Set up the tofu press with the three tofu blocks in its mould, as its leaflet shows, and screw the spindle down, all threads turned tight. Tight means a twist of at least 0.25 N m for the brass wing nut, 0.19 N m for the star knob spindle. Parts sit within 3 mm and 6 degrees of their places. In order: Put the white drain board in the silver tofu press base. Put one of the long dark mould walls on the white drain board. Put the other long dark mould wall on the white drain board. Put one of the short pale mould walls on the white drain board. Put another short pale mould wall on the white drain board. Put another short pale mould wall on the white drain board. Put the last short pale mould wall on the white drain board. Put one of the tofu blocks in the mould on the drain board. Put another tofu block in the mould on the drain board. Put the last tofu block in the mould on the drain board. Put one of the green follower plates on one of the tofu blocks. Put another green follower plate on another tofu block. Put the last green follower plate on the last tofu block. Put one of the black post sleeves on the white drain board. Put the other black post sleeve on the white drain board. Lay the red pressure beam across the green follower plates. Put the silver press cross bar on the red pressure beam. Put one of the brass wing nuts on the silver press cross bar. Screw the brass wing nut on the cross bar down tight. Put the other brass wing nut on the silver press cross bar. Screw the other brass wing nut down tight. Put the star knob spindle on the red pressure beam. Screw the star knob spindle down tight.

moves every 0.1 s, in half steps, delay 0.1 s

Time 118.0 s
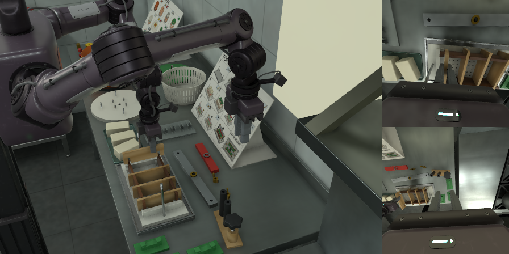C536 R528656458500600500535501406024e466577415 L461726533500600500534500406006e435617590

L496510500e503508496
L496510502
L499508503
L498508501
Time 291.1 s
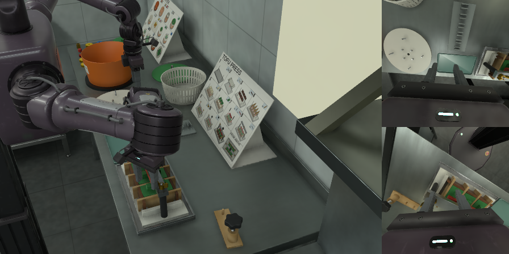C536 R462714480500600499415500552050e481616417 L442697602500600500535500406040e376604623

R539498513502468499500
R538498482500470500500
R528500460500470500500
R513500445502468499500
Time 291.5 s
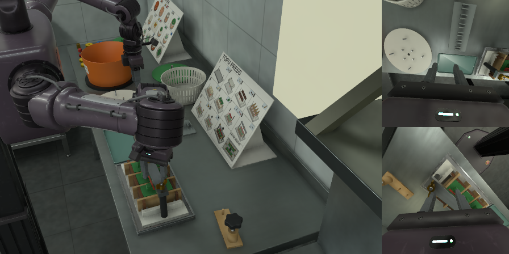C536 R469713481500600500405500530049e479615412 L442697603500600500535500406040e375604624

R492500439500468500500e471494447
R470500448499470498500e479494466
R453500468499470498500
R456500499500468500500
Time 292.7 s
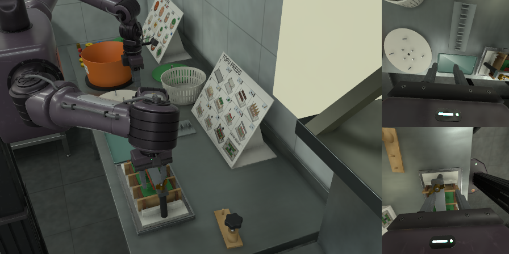C536 R469713475500600500409500458050e476613407 L442697602500600500535500406040e376603624

R503500442499468498500
R478498455499470498500
R457498475500470500500
R454500500500468500500
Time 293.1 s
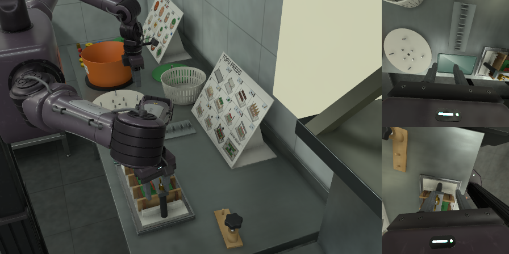C536 R469713466500600501422501438050e470613398 L442697602500600500535500406040e376603624

R461500521500468500500
R484498538498468501500
R508498544498468501500
R532498530501468502500e517486532
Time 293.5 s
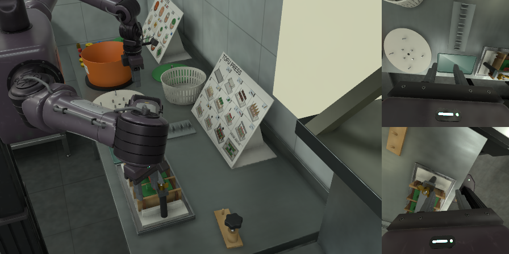C536 R464713470500600500439500421049e476612407 L442696602500600500535500406040e376603623

R549500510503468501500
R555498488502468499500
R549498469502470499500
R530500454502470499500
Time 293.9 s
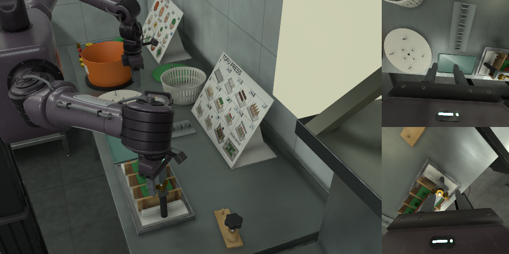C536 R473713471499600500461500408050e474611404 L442697602500600500535500406040e376603623

R502500449502470499500
R477498462499470498500e474516464
R460500481499468498500 Le506498499
R456500503500468500500e507506508
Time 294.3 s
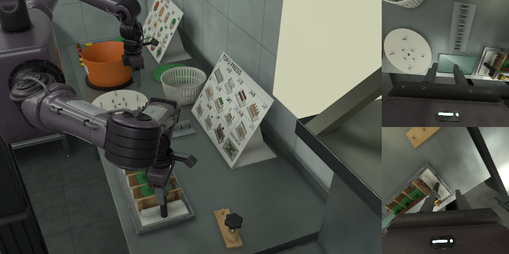C536 R473714464500600501483501401050e468613396 L442697602500600500535500406040e375604624

R459500520498470501500
R482500537498482501500
R507498546500494500500
R528498535
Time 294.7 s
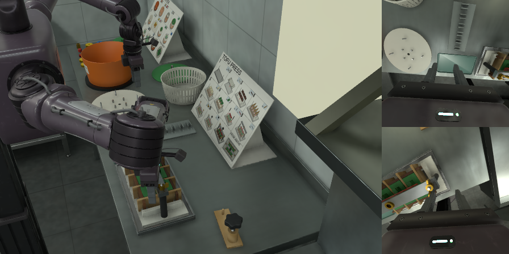C536 R468714468500600499501499400049e474612404 L442696602500600500535500406040e376603623

R542498518
R547498495
R543498479
R525498491
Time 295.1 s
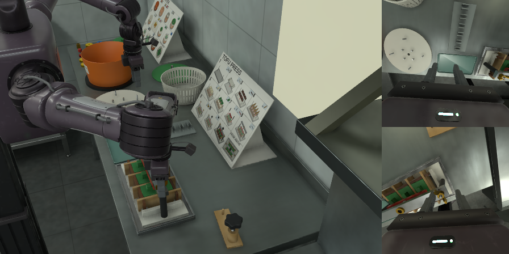C536 R476713471500600500501500400050e474612404 L442697602500600500535500406040e376603623

R504500512
R486502524
R473504526
R470504516
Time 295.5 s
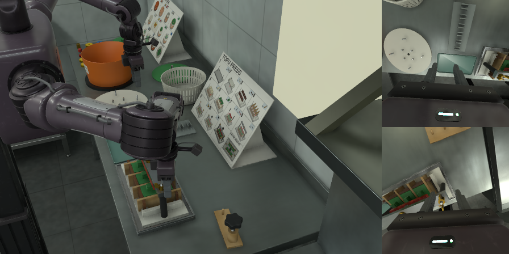C536 R477714474500600500501500400050e477613408 L442697602500600500535500406040e376603623

R475504504
R485504497
hold
hold
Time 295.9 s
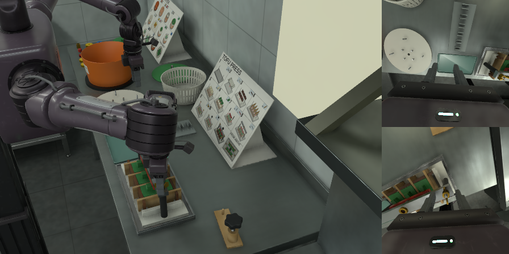C536 R473715475500600500501500400050e477613409 L442697602500600500535500406040e376603623

hold
R499498498500500500460
hold
hold
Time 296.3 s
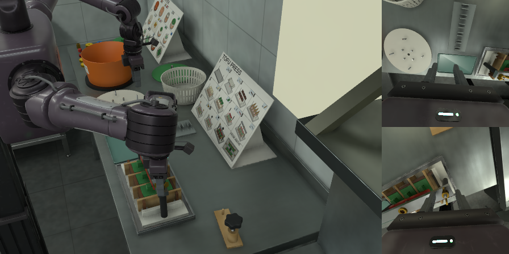C536 R473715475500600500501500400050e477613409 L442697602500600500535500406040e376603623

hold
hold
hold
hold
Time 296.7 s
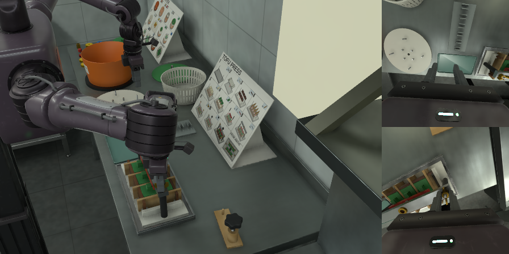C536 R473715475500600500501500400017e477613409 L442697602500600500535500406040e376603623

hold
R499500498500506500493
R499500498500538500500e502498504
R499500498500574500500
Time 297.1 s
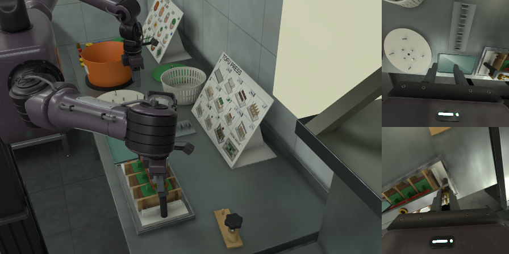C536 R473715475500600500488500401017e477613409 L442697602500600500535500406040e376603623

R499500498500588500500
R499500498500590500500
R499500498500592500500e501508502
R499500498500588500500
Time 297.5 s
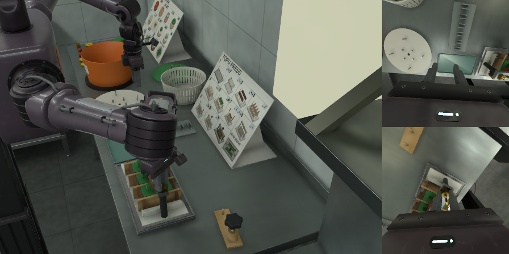C536 R473715475500600500427500431017e477615408 L442697602500600500535500406040e376603623

R498500496500574500500
R498500496500560500500
R498500496500554500500
R498500496500554500500e503500505
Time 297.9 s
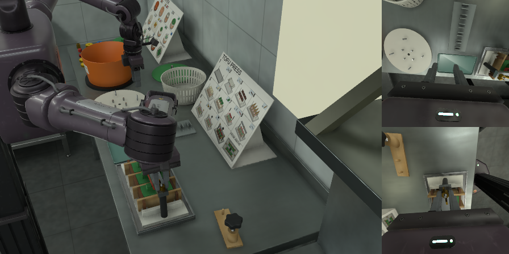C536 R473715475500600500403500474017e476617407 L442697602500600500535500406040e376603623

R496500497500554500500
R497500499500552500500
R497500499500552500500
R497500499500554500500
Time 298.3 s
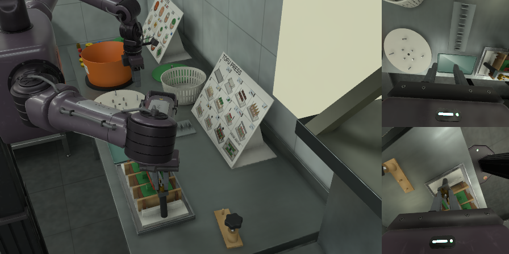C536 R473715475500600500401500515016e476618407 L442697602500600500535500406040e376603623

R496500497500554500500
R496500497500552500500
R496500497500540500500e502500504
R497500499500526500500
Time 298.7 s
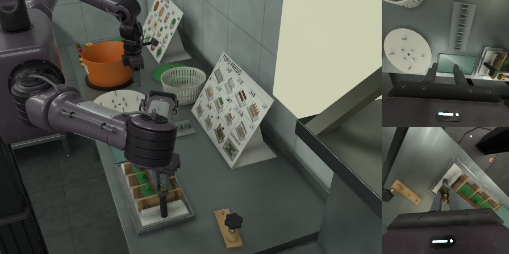C536 R473715475500600500412500548016e476619407 L442697602500600500535500406040e376603623

R497500499500520500500
R497500499502520499500
R497500499502520499500
R497500499500520500500
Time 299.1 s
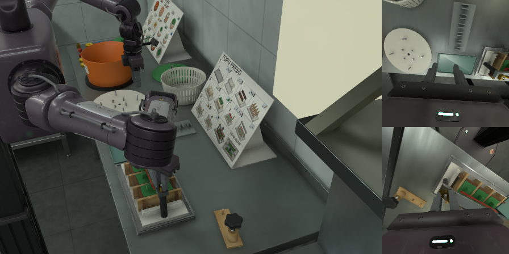C536 R473715475501600500419501559016e476619407 L442697602500600500535500406040e376603623

R497500499500522500500
R497500499500522500500
R497498499500494500500
hold
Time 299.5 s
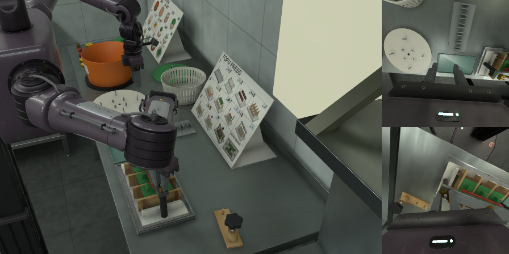C536 R473715475500600500423501564017e476619407 L442697602500600500535500406040e376603623

hold
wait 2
R497498499500500500518
hold
hold
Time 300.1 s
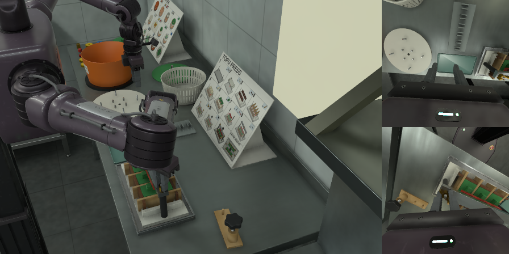C536 R473715475500600500422501562017e476619407 L442697602500600500535500406040e376603623

hold
R499500498
hold
R499500498
hold
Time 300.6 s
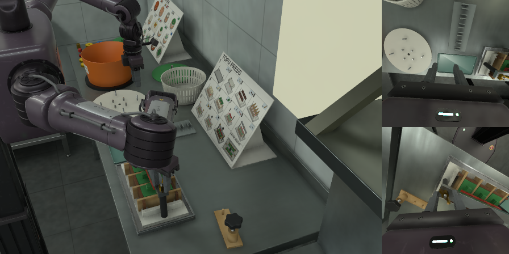C536 R473715475500600500422500563034e476619407 L442697602500600500535500406040e376603623

hold
R499482498
R499464498
R501452497500496500500e498462501
R504448495500488500528e497446499
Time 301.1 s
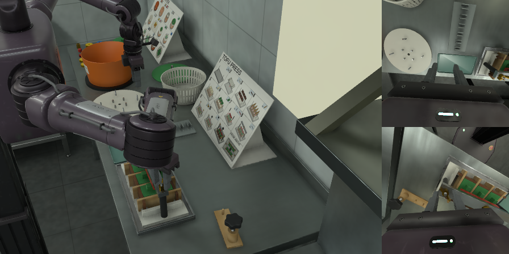C536 R473710475500600500422500562034e476615406 L442697602500600500535500406040e376603623

R514462492500468500500e494462494
R526482488500448500500e493484492
R537500484500430500500e494496494
R542510482500418500500e495498496
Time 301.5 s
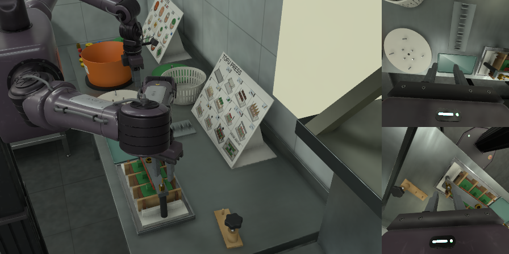C536 R478703473500600500407501536037e474610404 L442697602500600500535500406040e376603623

R543516479500412500500e496500497
R544514481500412500500e498500496
R542514482500412500500
R542514482500412500500
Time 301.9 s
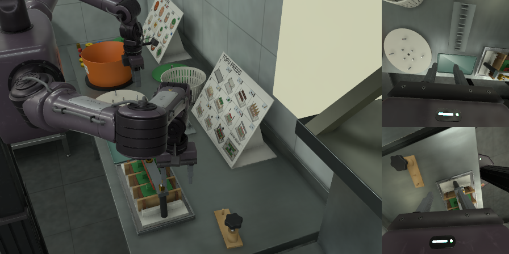C536 R488707469500600500404500471062e473610403 L442696602500600500535500406040e376603623

R542514482500412500500
R542514482500412500500e506492511
R542514482502412499500e505490509
R543512483502414499500e507494512
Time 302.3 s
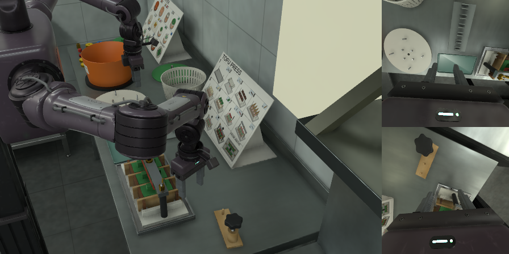C536 R498710465499600500444499417062e473609404 L442697602500600500535500406040e376603623

R544514481499412498500e507506510
R544514481499412498500e508512511
R542514482500412500500e508510511
R542514482500412500500e509510513
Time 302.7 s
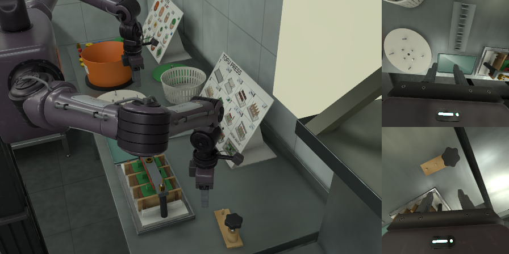C536 R508714461500600499507499400062e475610405 L442697602500600500535500406040e376603623

R542514482502412499500
R542514482502414499500e509510513
R544512481500414500500e511512517
R541514483500416500500
